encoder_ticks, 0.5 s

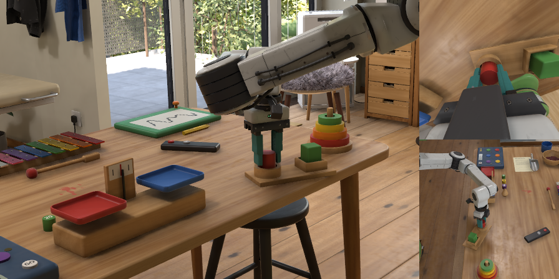R joints -46 69 96 102 -68 -89 -32, 748 -70 53, 0 0 -100, -43 -90 0, 36. Torso joints 312. Camera -252 1137 549, 67 -69 -27, -72 -69 -4
1523,2834,3139,3212,1271,1036,1683,36,312

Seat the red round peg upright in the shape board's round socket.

1521,2832,3140,3212,1272,1039,1685,70,312
